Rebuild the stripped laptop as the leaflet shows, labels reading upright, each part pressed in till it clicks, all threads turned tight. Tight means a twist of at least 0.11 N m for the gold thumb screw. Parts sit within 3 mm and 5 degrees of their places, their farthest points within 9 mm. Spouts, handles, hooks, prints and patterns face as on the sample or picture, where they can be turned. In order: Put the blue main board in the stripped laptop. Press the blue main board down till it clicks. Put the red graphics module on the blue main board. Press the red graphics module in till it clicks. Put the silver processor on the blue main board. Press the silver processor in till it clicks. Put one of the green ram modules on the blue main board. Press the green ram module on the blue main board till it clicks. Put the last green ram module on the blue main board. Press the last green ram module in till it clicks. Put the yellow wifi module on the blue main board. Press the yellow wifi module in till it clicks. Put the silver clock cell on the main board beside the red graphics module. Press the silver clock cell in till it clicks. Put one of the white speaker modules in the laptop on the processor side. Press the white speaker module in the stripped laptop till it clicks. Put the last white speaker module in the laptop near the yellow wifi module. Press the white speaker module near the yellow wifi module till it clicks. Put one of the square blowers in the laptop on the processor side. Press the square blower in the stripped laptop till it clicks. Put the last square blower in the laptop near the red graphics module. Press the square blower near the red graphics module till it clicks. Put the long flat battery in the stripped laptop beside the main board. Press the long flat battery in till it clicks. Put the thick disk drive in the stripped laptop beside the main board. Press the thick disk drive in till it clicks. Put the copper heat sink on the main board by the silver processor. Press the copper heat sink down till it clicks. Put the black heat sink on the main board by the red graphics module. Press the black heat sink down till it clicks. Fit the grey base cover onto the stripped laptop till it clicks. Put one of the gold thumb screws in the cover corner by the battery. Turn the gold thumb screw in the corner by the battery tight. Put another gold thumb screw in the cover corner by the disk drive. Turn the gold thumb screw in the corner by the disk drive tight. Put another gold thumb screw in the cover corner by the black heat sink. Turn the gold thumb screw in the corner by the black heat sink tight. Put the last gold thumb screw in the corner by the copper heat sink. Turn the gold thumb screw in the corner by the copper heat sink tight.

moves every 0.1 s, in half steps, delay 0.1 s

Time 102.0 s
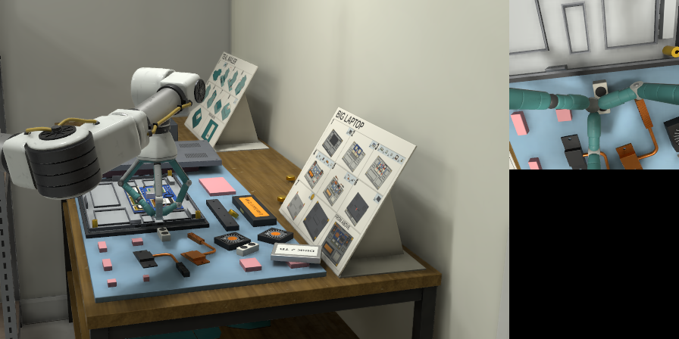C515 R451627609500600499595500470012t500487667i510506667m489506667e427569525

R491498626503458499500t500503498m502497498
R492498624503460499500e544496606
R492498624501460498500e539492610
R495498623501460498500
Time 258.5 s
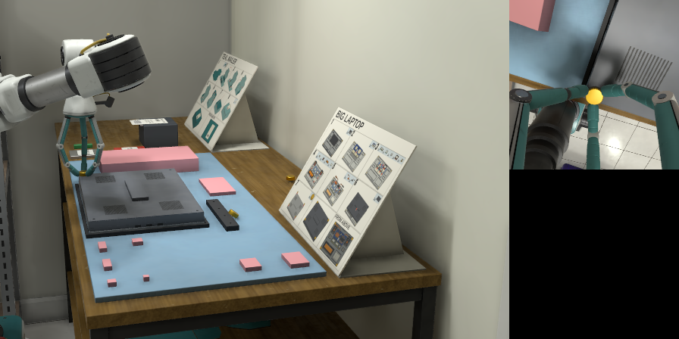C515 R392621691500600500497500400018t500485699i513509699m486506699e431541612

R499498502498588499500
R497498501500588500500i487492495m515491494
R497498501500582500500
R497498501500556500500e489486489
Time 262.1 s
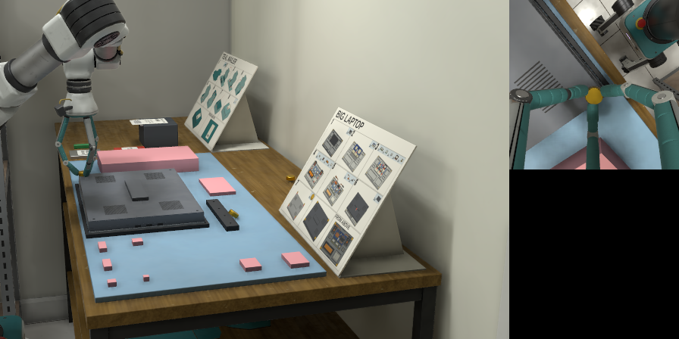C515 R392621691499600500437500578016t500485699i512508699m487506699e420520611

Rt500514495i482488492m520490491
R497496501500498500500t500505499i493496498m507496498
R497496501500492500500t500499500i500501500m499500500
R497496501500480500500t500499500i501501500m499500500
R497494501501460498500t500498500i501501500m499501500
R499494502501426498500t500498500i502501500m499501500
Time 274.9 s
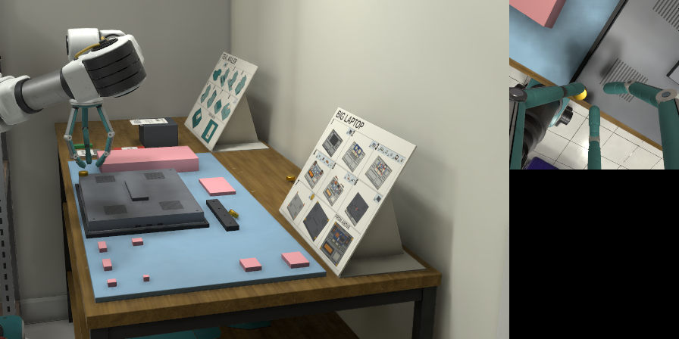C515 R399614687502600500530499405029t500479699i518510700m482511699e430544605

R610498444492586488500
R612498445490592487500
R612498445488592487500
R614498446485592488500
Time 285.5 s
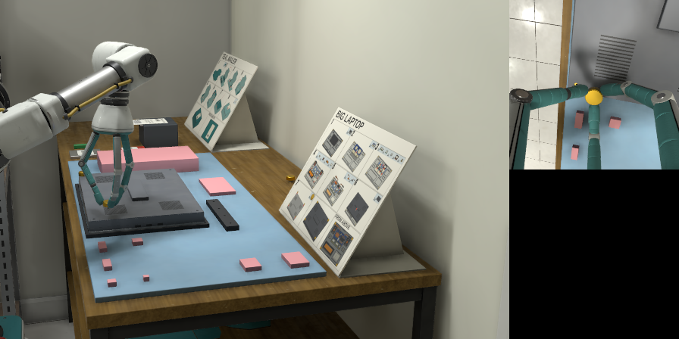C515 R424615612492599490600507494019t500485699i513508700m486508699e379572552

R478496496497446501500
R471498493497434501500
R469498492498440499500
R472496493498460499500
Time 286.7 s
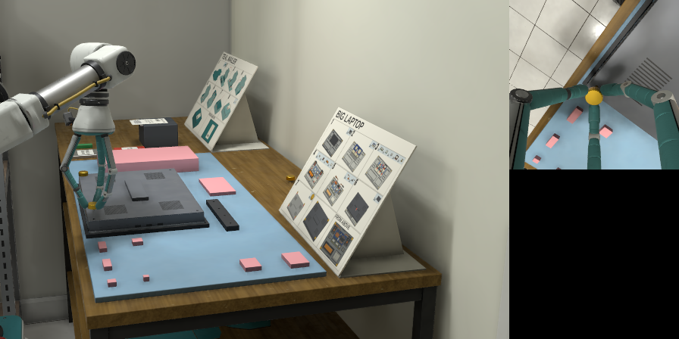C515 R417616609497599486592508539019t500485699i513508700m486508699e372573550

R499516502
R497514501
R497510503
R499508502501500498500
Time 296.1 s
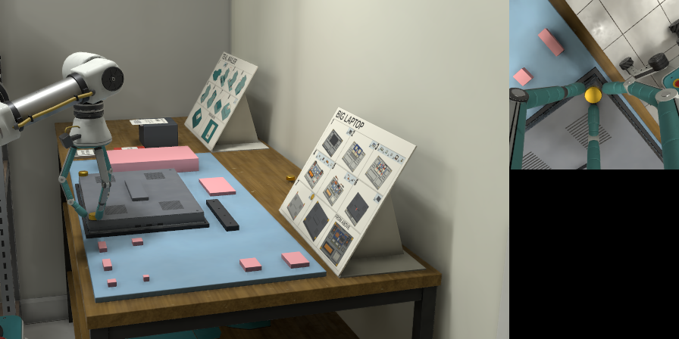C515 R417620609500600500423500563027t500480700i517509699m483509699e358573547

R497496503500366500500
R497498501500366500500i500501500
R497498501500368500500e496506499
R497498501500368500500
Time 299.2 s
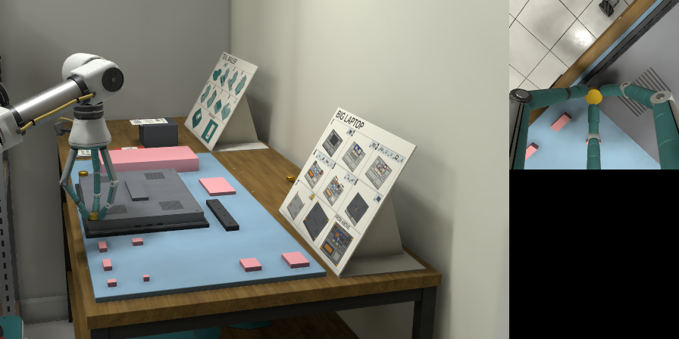C515 R417621609500600500586500550018t500485699i513508700m486508699e359576547

R497496503500622500500
R497496503500636500500i491496497m508493497
R497496501500640500500i491498497m506492497e496496500
R497496501500640500500i490499497m506491497
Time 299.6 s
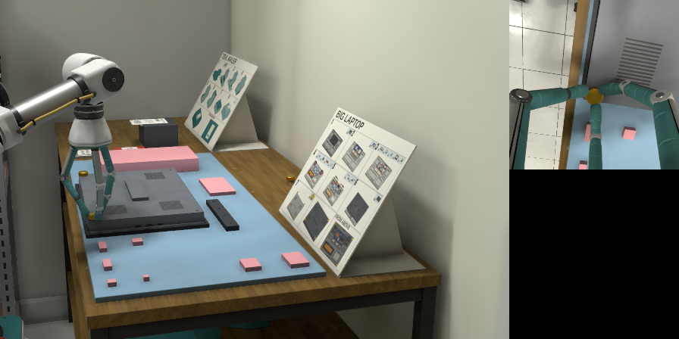C515 R417620609500600500596500473018t500485699i513506700m487510699e359576547

R497498501500642500500t500505499i489498497m507491497e497502501
R497498503500642500500t500506498i488497496m508490497
R495496502500642500500t500507498i487496495m509490496
R495496502500642500500
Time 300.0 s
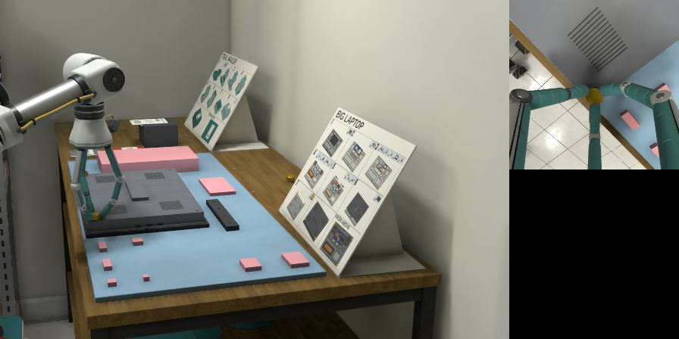C515 R417621609500600500550500413018t500486699i513507700m486509699e359576547

R495496502500642500500i487496496e496500500
R495496502500642500500i487497496
R495496502500642500500
R495496502500642500500e494498500
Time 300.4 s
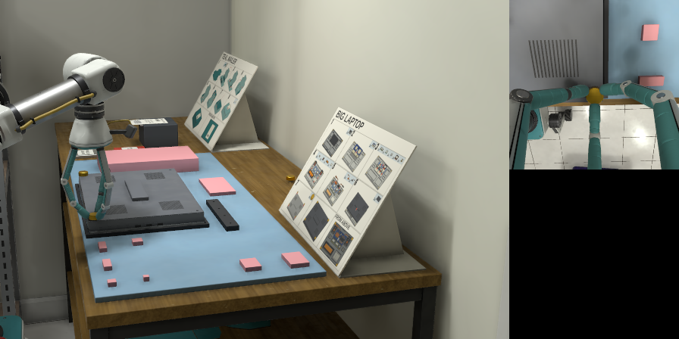C515 R417621609500600500464500407018t500486699i513507700m487509699e359575547

R495496502499642502500
R497496503500640500500
R496496505500640500500i485497496m508491497e497498501
R496496505500642500500
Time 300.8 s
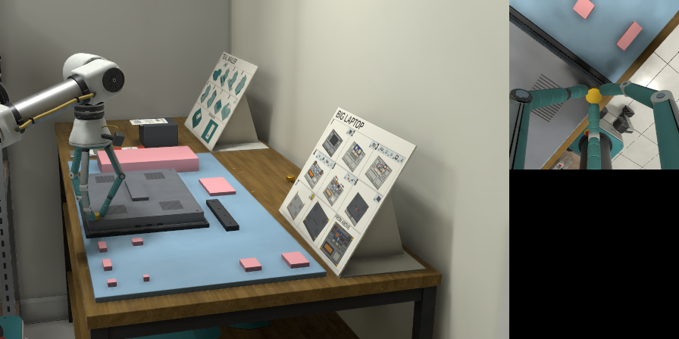C515 R417621608500600500405500469018t500485699i513507699m487507699e358574547

R496496505500642500500
R496496505500642500500e493500497
R496496505500642500500
R499496504500642500500i487498495
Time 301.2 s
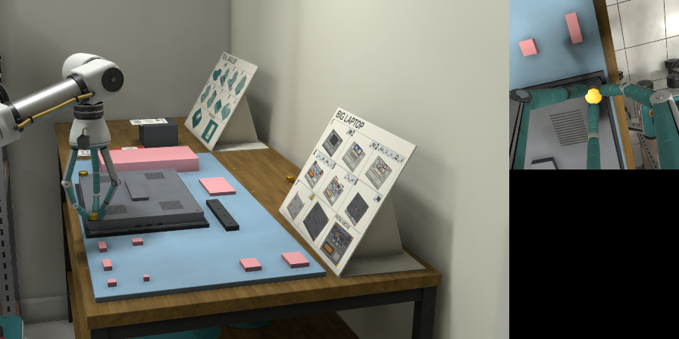C515 R417621608500600500416500554018t500484699i512507700m486507700e358574547

R499498504500642500500e496496500
R499496504500642500500
R499496504500638500500i489497496m510493496e494502498
R499496504500622500500
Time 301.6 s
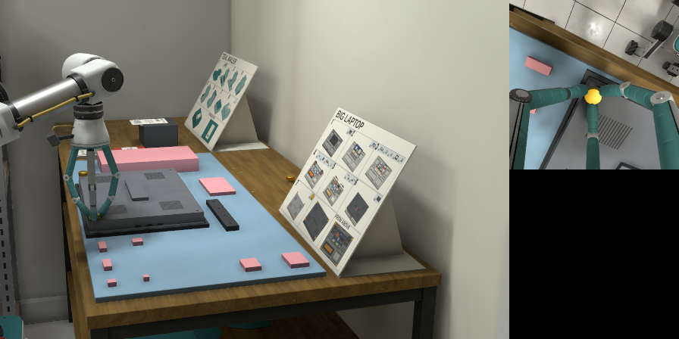C515 R417621608500600500488500599018t500485699i511508699m485506700e358573547

R499496502500600500500
R497496501500562500500
hold
hold
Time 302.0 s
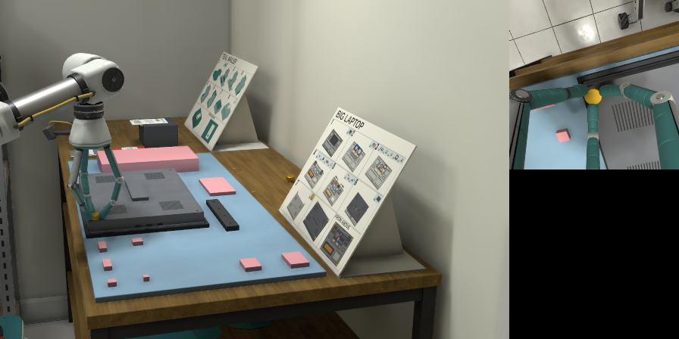C515 R417621609500600500551500586018t500485699i511508699m485506700e358572547

Ri489495496m511494496
hold
Rt500506498i492496497m509495497
Rt500502499i497499499m503498499
R499496502500494500500t500499500i500501500m499500500
R499494502500480500500t500499500i501501500m499500500
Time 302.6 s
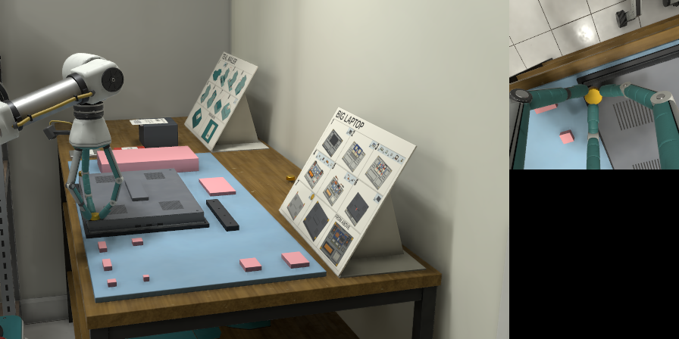C515 R417621609500600500553500585019t500484699i512508700m485507700e358572547

R497494503500460500500t500498500i501501500m498500500
R497494503501426498500t500498500i502501500m498501500e496506500
R497496501501396498500t500497500i503501500m497502500
R497496501500376500500i503501500
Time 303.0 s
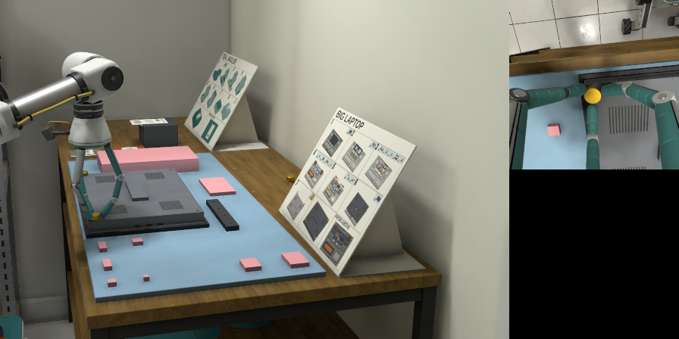C515 R417620609500600500524500597024t500482699i514509700m482508700e358572547

R497498501500368500500i503501500m500502500e498508499
R497498501500366500500
R499498502500366500500
R499496502500368500500
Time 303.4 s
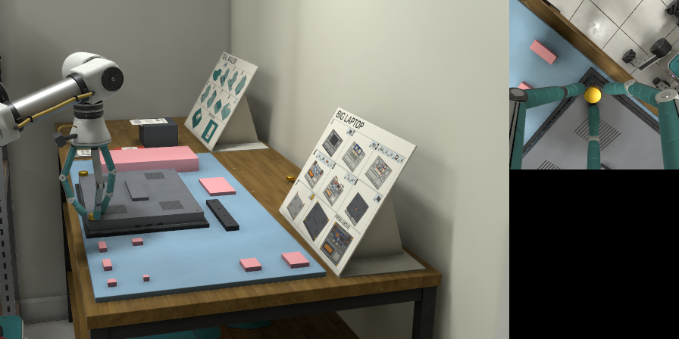C515 R417620609500600501445499584028t500480699i517511700m482510700e358574547

R499496504500368500500e502504501
R497496501501368498500
R497498501501366498500
R497498501501366498500e497506501
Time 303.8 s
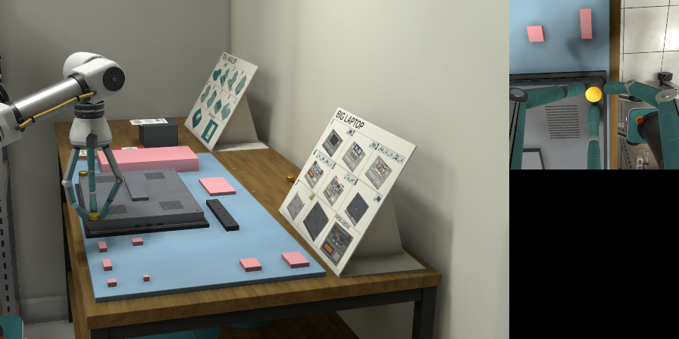C515 R417620609499600500401499516029t500480699i517511700m482510700e359574547

R497498503500366500500
R499496502500368500500
R497498501500368500500e498506499
R497496501501368498500
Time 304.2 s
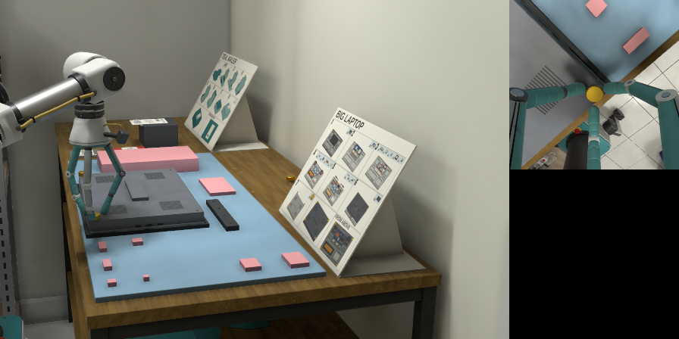C515 R417620609499600500422499438029t500480699i517511700m482510700e359574547

R497498501501366498500
R497498501500366500500
R497498501500366500500e501506503
R497496503500368500500
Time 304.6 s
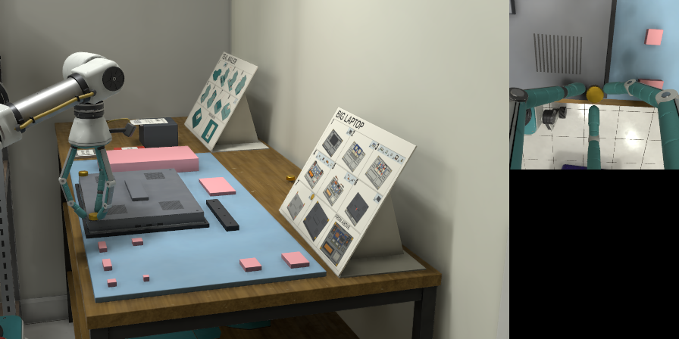C515 R417620609500600500494500400029t500480699i517511700m482510700e359575547

R497496501500368500500
R497496501500368500500
R497498501500366500500e496506499
R497498501500366500500
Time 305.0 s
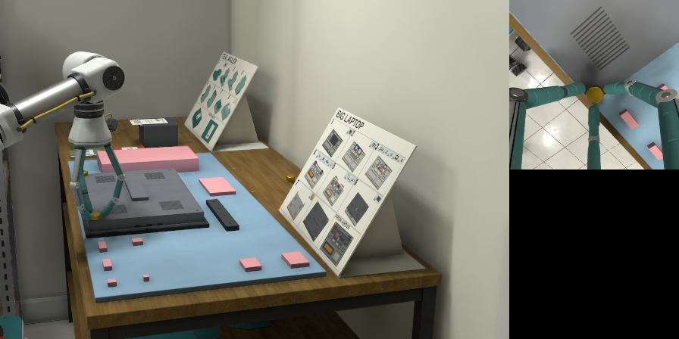C515 R417620609500600500569500428029t500480699i517511700m482510700e359575547

R499498504500366500500
R497500503500368500500e494506498
R499500502500370500500t500502500i497498500m504498499
R497500501500384500500t500505500i495497500m506497499
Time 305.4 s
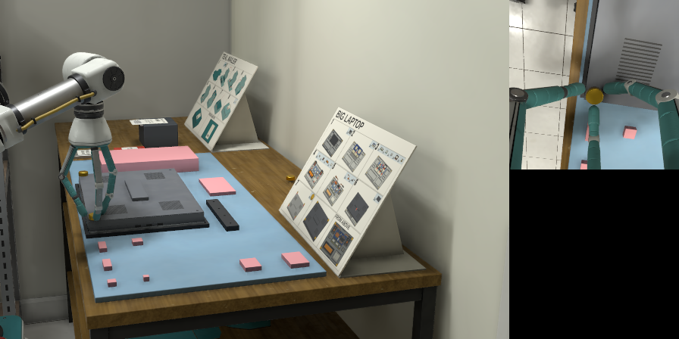C515 R417620609500600500600500503028t500480699i517511700m482510700e360576547

R497498501500404500500e494508498
R497498501500438500500t500505500i495497500m501500500
Rt500505500i499499500m500501500
Rt500503499i496497498m505499499
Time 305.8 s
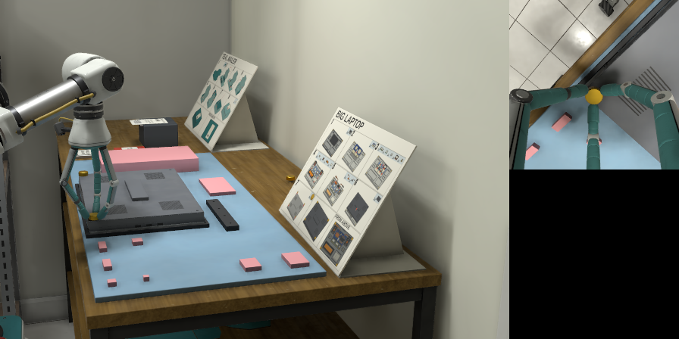C515 R417620609500600500584500554020t500485700i513509700m484508700e360577547

Rt500504498i493494497m509496497
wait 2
Ri494496498m507497498
R497496503500506500500t500505499
R497496503500530500500m508497498
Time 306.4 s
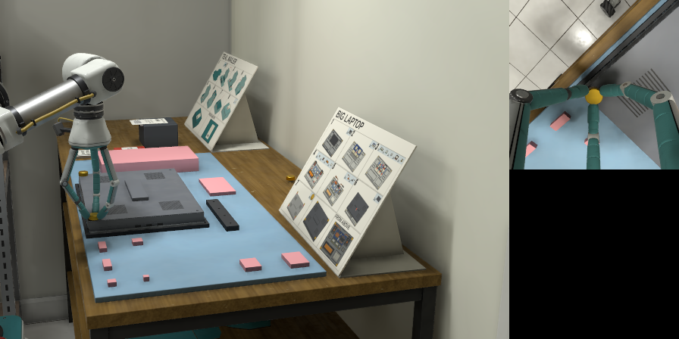C515 R417621609500600500583500555018t500485699i512508700m485507699e360577547

R497498503500560500500i493495497
R499498502500596500500
R499496502500622500500e494500498
R497498501500636500500i492497497m507494497
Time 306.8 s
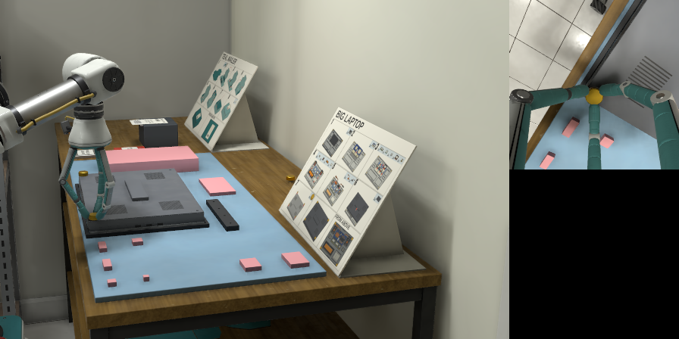C515 R417621609500600500597500525018t500486699i513507699m486509699e360576547

R497498503500640500500t500505498i491498497
R497496503498642499500m506493497e496502499
R497496503498642499500i490497497
R497496501500642500500
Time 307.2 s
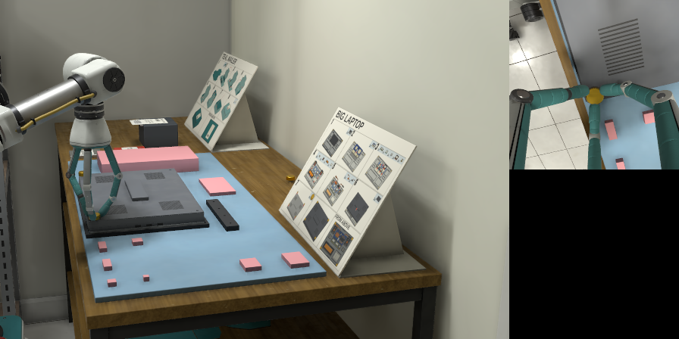C515 R417621609500600500582500443018t500486699i513508699m486509699e360576547

R497496501501642498500e492500499
R496496500501642498500
R495496502500642500500
R495498502499642502500t500506498i488497496m508492497e494500498
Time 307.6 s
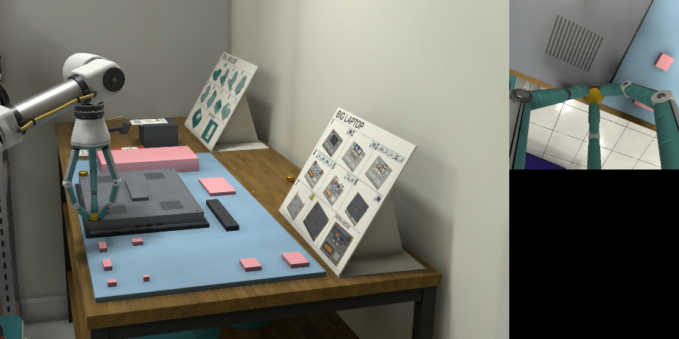C515 R417620609500600500508500400018t500486699i513508700m486508699e359576547

R497496503499642502500t500507498i486496496
R497496503500642500500i486497496
R495496502500642500500e492500499
R495496502500642500500
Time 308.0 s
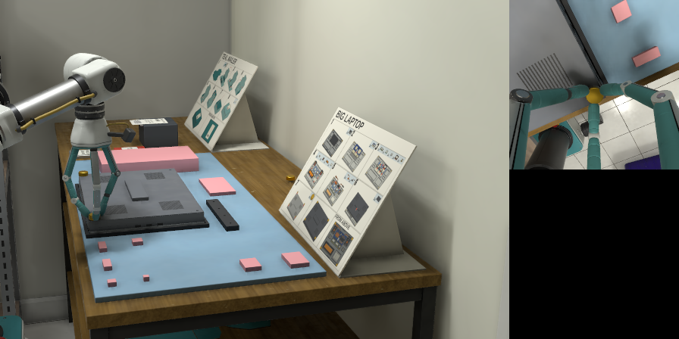C515 R417621609500600500428500431018t500486699i513508700m486507699e359575547

R497496503500640500500
R496496505500640500500e496496500
R496496505500642500500
R496496505500642500500e494502498
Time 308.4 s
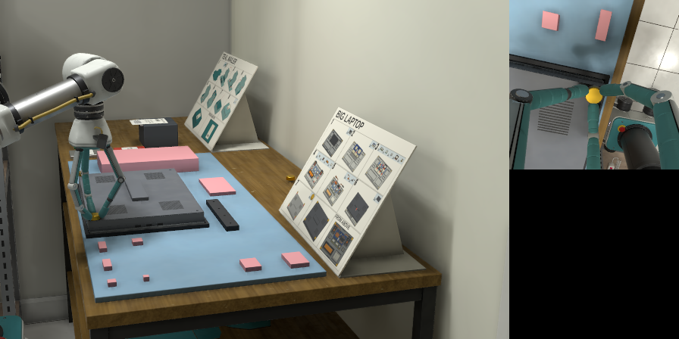C515 R417621608500600500401500512018t500485699i513508700m486507699e358574547

R496496505500642500500
R496496505500642500500
R499496504500642500500e497496501
R499496504500642500500
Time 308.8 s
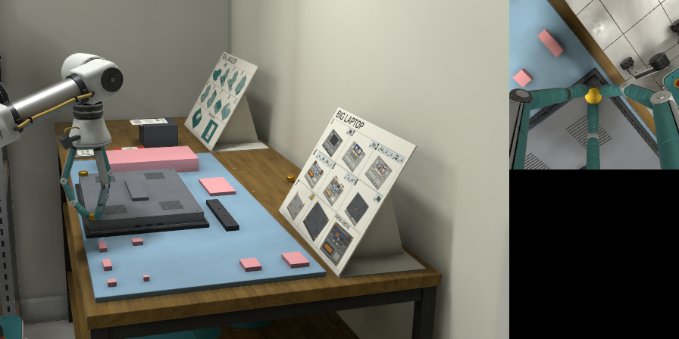C515 R417621608500600500447500585018t500485699i512507699m486506699e358574547

R499496504500638500500i490497496
R499496504500622500500i491497497m508495497e496500499
R497496503500598500500i490496496m509494496
R497496503500562500500t500507498i491498497m507494497
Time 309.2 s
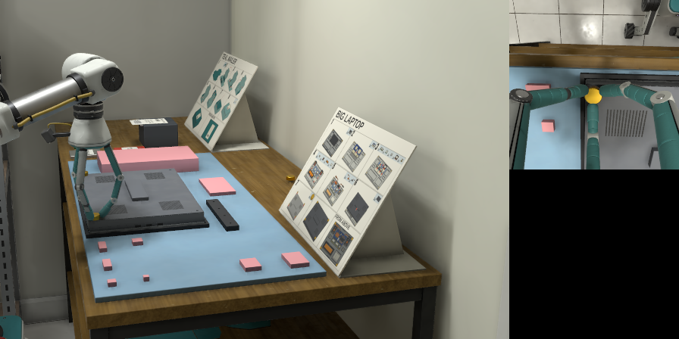C515 R417621609500600500529500596018t500485699i512507699m486507699e358573547

Rt500508498i489498497m508493497
R497496503t500508497i488498496m508492496
Ri488499496m508491496
hold
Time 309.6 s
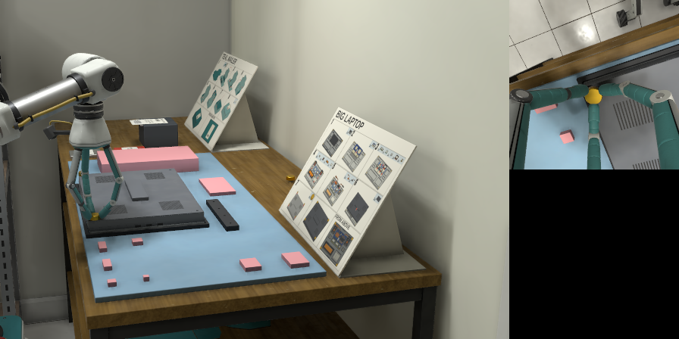C515 R417621609500600500553500585018t500485699i512506699m486508699e358573547

Rt500506498i491499497m506493497
R497496501500498500500t500502499i497500499m502498499
R497496501500494500500t500499500i501500500m499500500
R499494502500480500500t500499500i501501500m499501500
R499494504500462500500t500498500i501501500m499501500
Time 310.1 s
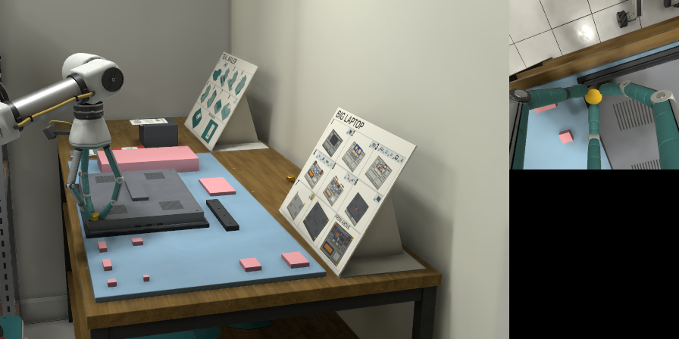C515 R417620609500600500551500586020t500484699i514507699m485509699e358573547

R497494503500426500500t500498500i502501500m498501500
R497496501500392500500t500498500i502501500e496508499
R497496501500370500500i503502500
R499496502500362500500t500498500
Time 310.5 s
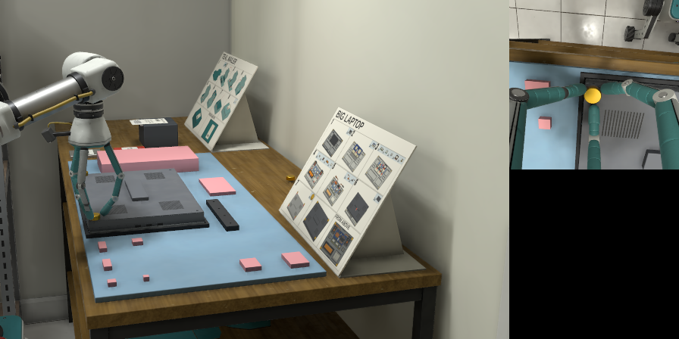C515 R417620609500600500493500600025t500481699i516508699m483510699e358573547

R499498502500362500500i502502500e496506499
R497498501500362500500
R497498501500362500500
R497496501500360500500e496504499
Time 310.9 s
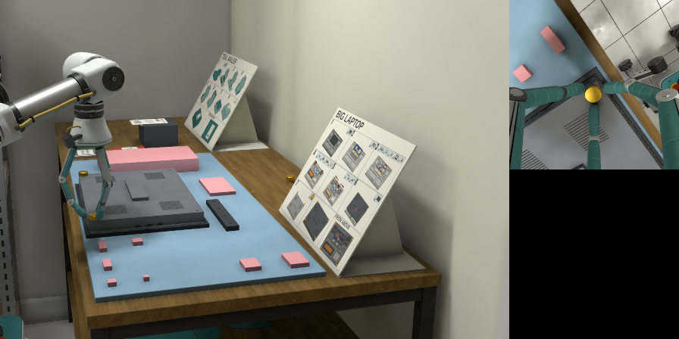C515 R417620609500600500426500567028t500480699i518510700m483510699e359574547

R497496501500360500500
R497498501500362500500
R497498501500362500500e496508499
R497498503500362500500
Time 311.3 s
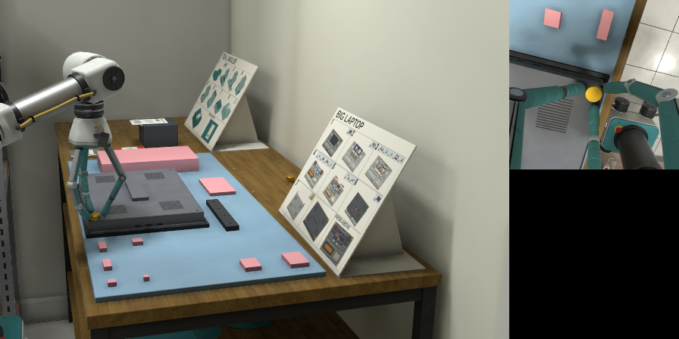C515 R417620609499600500401499487028t500480699i518510700m483510699e359574547

R499498502500360500500
R497500501500364500500t500501501i497499500m502499500e493506497
R497500501502380501500t500504501i495498500m504498500
R497500501502402501500t500504500
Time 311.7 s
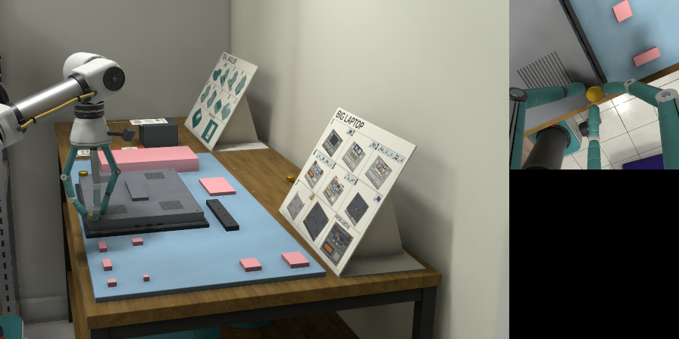C515 R417620609500600500445499416026t500480700i517510700m484509699e359575547

R499498502500438500500t500506500i496497500m504498500
Rt500506500i500499500m504498500
Rt500501500m501500500
Rt500504498i494494498m506497498
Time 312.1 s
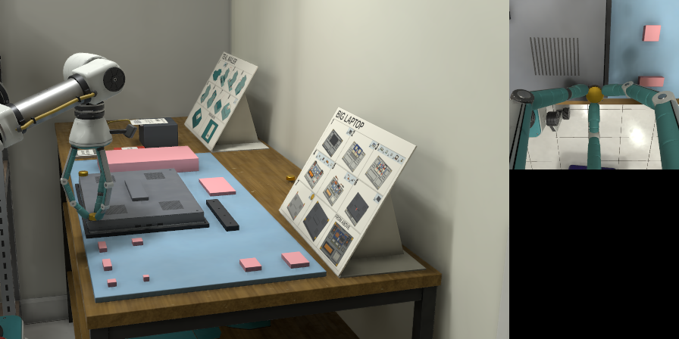C515 R417620609499600500478500402020t500485700i515510700m487508700e359575547

R497498501t500505498i491493497m507496497
Rt500505498i492494497
Ri492495497
R497498503500504500500t500506498i490494497m509495497
R497496501500530500500t500511496i484491494m515492494
R497496501500562500500t500514495i481489492m518490492e493504497
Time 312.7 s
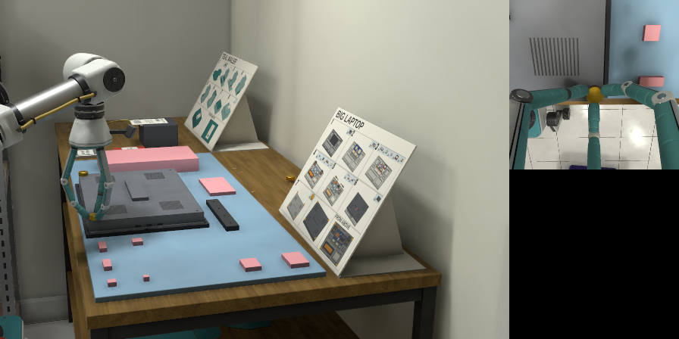C515 R417621609499600500476500403018t500486699i514509700m487507699e359575547

R497496501500596500500i480490492
R497498501500618500500i479491492
R499498502500630500500i478493492m514487494e496500500
R497496501498636499500t500516494i474493490m515484492
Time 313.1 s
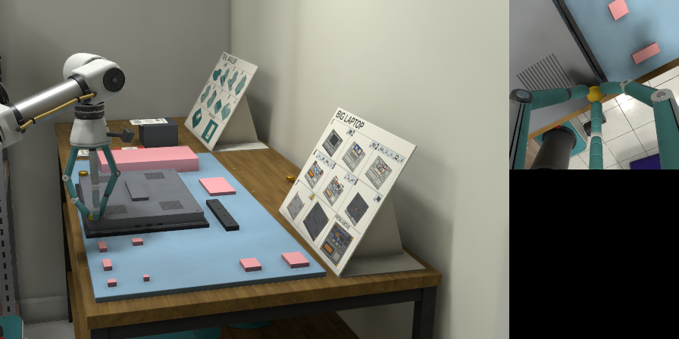C515 R417621609499600500419500442017t500486699i516505700m492510698e359575547

R498496499498638499500t500518493i469494488m515482491
R498498499500638500500t500519493i465497487m515478491e492500499
R496498499500638500500i464501487m511475491
R495502502500636500500t500513496i476496491m515482492
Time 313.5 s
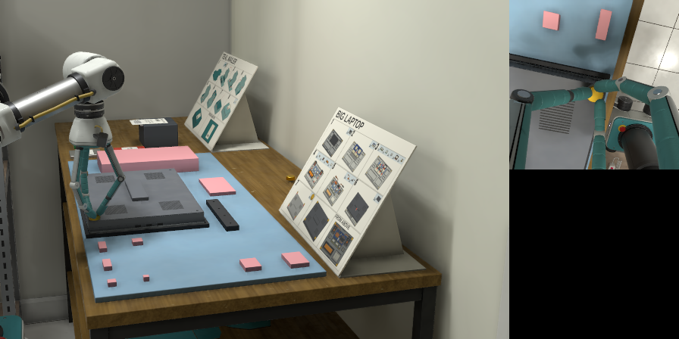C515 R417620609500600500401500512012t500490697i514498698m496513698e359574547

R495502502499624502500t500514496i475496491m515480491
R494502504499608502500t500514495i475497490m515478490e496502499
R495502502501584503500
R494502504502564501500
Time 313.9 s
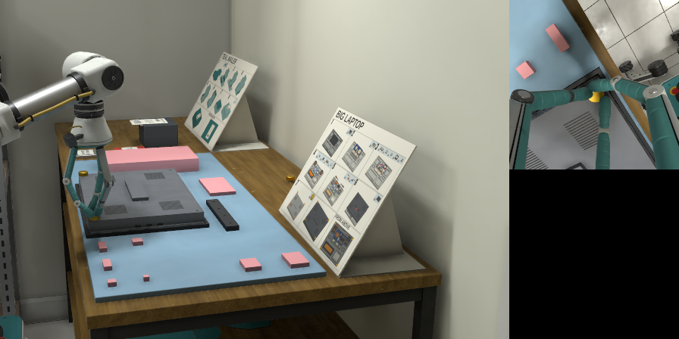C515 R418620608501600500435501576013t500491696i511492696m503515696e358574547

R492502503502552501500
R491502505499548502500
R491502505501548503500
R491502505501544503500i480503493m503487496
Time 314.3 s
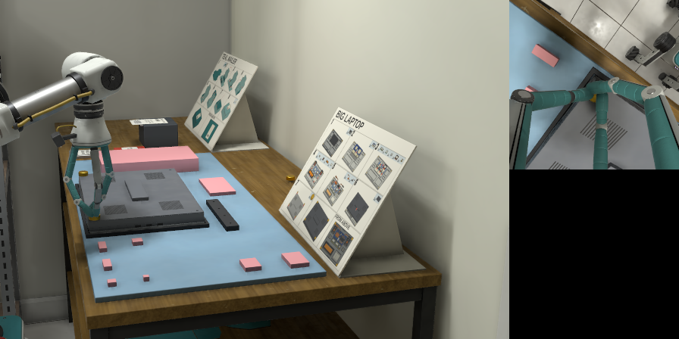C515 R418620608501600500465501594007t500493696i508490694m509501691e358574547

R491500507501530503500m502493498
hold
Ri481503494
hold
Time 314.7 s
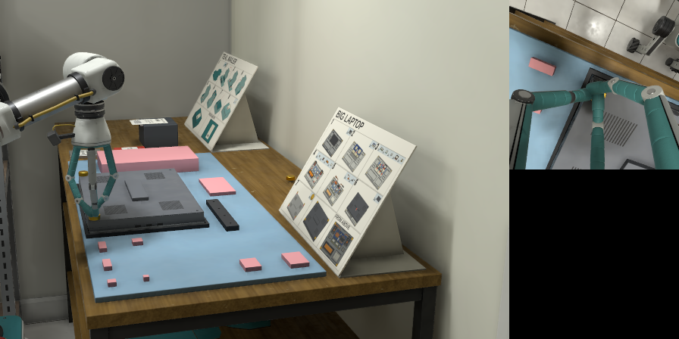C515 R418620608501600500482500598006t500493695i508490694m509501692e358573547

hold
Rt500510497i487499495m500494499
Rt500499500i499505500m488501503
R490498509t500487503i512513504m475509507
R491496507t500483504i516516505m473511507
Rt500484504i515515505
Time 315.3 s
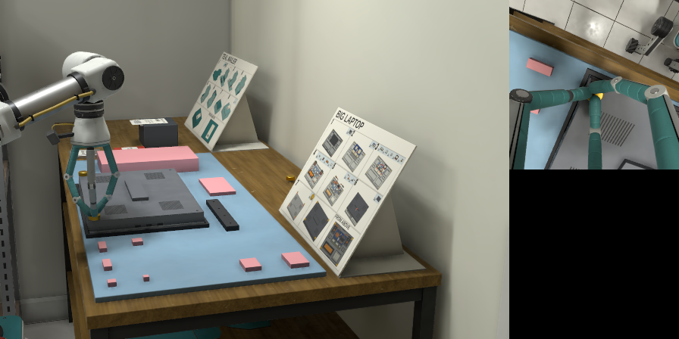C515 R417620609500600500482500598011t500486697i512496695m493505696e359573547

Rt500497502i503512503m490506504
R497498501500498500500t500503500i496506501m500500501
R497498501500494500500i495502500
R497498501500480500500
